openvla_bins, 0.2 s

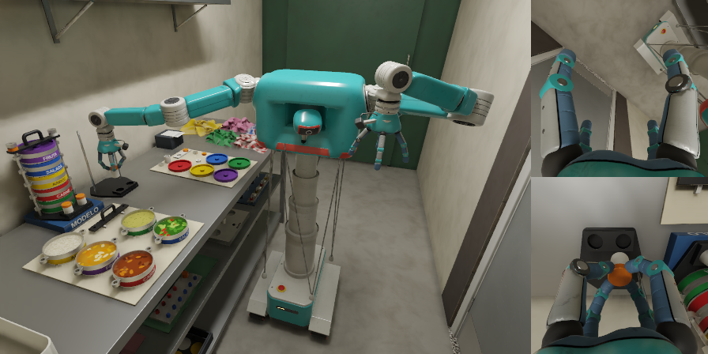R -634 -42 1280, -2 88 48, -91 19 -38, 23, tips 0 -18 121, 18 0 121, 0 19 122, -18 0 122. L 318 -61 865, 0 88 48, -95 -16 29, 126, tips 0 73 123, 73 0 123, 0 -73 123, -73 0 123. Base. Camera 696, 0 -88 -47

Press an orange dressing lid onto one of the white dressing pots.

124 146 130 128 128 128 17 128 128 128 128 128 128 128 128 128 128 128 128 128 128 128 128 128 128 255 128 128 128 128 128 128 128 128 128 128 128 128 128 128 128
